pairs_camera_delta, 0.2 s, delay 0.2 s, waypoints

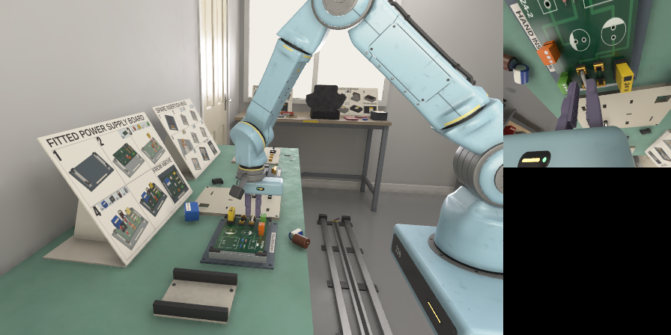R -2 109 773, -2 96 30, -99 -5 12, 12. Camera 383, 2 -96 -29

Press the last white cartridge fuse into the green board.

position x=+0 y=-31 z=+32 rotation rx=+0.3 ry=+0.4 rz=+0.3
